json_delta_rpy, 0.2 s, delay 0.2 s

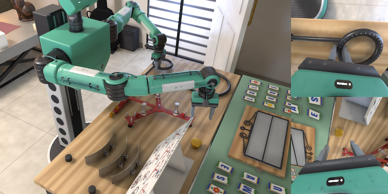R 788 -64 204, 1 -2 -100, -90 -43 0, 72. L 318 467 29, 1 -1 -100, 13 99 -1, 21. Base. Camera 968 -973 1006, -36 70 -62, 88 48 3

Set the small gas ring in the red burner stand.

{"right": {"position": {"x": -0.4, "y": 0.0, "z": 0.3}}, "left": {"position": {"x": 4.2, "y": -12.4, "z": 39.6}, "rotation": {"roll": 0.2, "pitch": 0.0, "yaw": -5.0}, "grip": 0.00}}
